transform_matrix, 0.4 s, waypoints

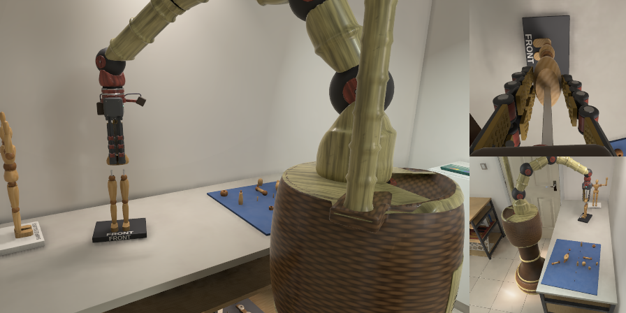R 721 82 1077, -1 -2 -100, 74 -67 0, 35. Base. Camera -144 776 1341, 52 -82 -24, -84 -54 3
matrix: 0.669 0.743 -0.010 0.721 0.743 -0.669 -0.016 0.082 -0.019 0.003 -1.000 1.077; gripper: 0.035
base: 0.000 0.000 0.000

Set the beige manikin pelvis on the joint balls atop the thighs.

matrix: 0.669 0.743 -0.003 0.722 0.743 -0.669 -0.008 0.083 -0.008 0.003 -1.000 1.064; gripper: 0.000
